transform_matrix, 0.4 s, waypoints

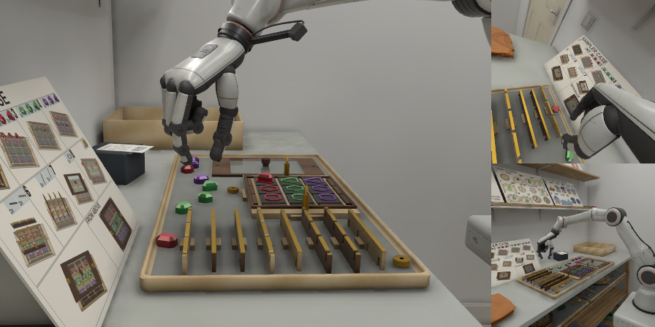R 774 103 146, 2 -1 -100, 81 58 1, 21, tips 22 37 176, 21 96 178, 9 62 105, -14 57 94, -30 55 85. Base. Camera 765 954 332, -7 -97 -23, -100 7 2
matrix: -0.581 0.813 0.022 0.774 0.814 0.582 -0.006 0.103 -0.018 0.014 -1.000 0.146; gripper: 0.021; thumb: 0.022 0.037 0.176; index: 0.021 0.096 0.178; middle: 0.009 0.062 0.105; ring: -0.014 0.057 0.094; little: -0.030 0.055 0.085
base: 0.000 0.000 0.000

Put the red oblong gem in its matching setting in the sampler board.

matrix: -0.889 0.457 0.015 0.814 0.458 0.889 0.019 0.170 -0.005 0.024 -1.000 0.101; ring: -0.014 0.058 0.093; little: -0.030 0.055 0.084
